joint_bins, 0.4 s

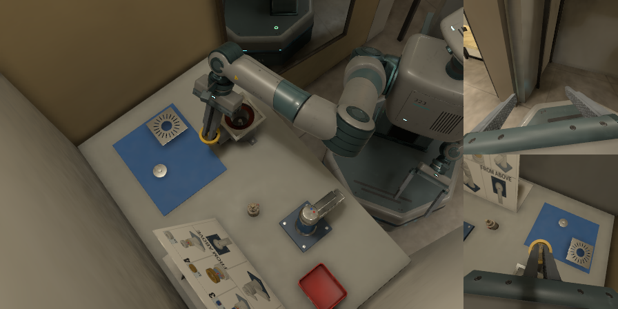R joints 125 -6 79 107 78 92 -91, 464 -586 967, 43 -11 -90, -23 -97 1, 10. L joints -45 24 -38 120 -75 -31 -89, 233 110 350, 84 -21 -50, -11 -97 23, 128. Torso joints 401. Base. Camera 900 -233 2150, -31 -21 -93, -39 92 -7

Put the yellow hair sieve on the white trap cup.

137 121 114 167 111 125 97 14 128 128 128 128 128 128 128 255 128 128 128 128
